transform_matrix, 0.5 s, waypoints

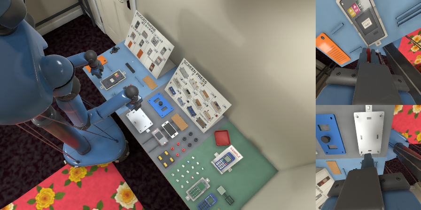R 367 -270 138, 0 0 -100, -99 -15 1, 0. L 321 105 98, 0 0 -100, -67 -74 0, 13. Base. Camera 151 -775 1407, 25 31 -92, 79 -62 0
right matrix: 0.154 -0.988 -0.004 0.367 -0.988 -0.154 -0.005 -0.270 0.004 0.005 -1.000 0.138; gripper: 0.000
left matrix: 0.741 -0.672 -0.002 0.321 -0.672 -0.741 0.003 0.105 -0.004 -0.001 -1.000 0.098; gripper: 0.013
base: 0.000 0.000 0.000

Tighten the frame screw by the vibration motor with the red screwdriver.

right matrix: 0.154 -0.988 -0.005 0.368 -0.988 -0.154 -0.004 -0.270 0.004 0.005 -1.000 0.138
left matrix: 0.918 0.396 -0.006 0.321 0.396 -0.918 -0.003 0.107 -0.007 0.000 -1.000 0.098; gripper: 0.000
